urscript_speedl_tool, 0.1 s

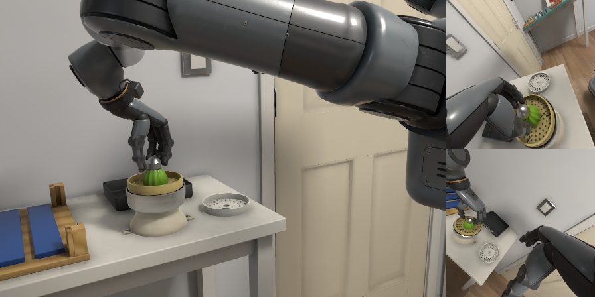R 110 31 829, 0 100 0, -57 0 82, 96, tips 17 -13 122, 29 106 123, 6 107 125, -18 107 121. L -150 206 810, 1 100 -1, -54 0 -84, 38, tips 17 -20 123, 26 -73 125, 6 -74 124, -15 -73 121. Base. Camera 344, -1 22 97, 100 4 0

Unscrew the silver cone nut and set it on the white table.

speedl(in_tool([0.000, 0.000, 0.000, 0.00, 0.00, 0.00]), a=5) # right
rq_move(0) # right
set_thumb([0.000, 0.000, 0.000]) # right
set_index([0.000, 0.000, 0.000]) # right
set_middle([0.000, 0.000, 0.000]) # right
set_ring([0.000, 0.000, 0.000]) # right
speedl(in_tool([-0.004, 0.005, -0.004, -0.01, -0.02, 2.14]), a=5) # left
rq_move(155) # left
set_thumb([0.000, 0.000, 0.000]) # left
set_index([0.000, 0.000, 0.000]) # left
set_middle([0.000, 0.000, 0.000]) # left
set_ring([0.000, 0.000, 0.000]) # left
set_base([0.000, 0.000, 0.00])
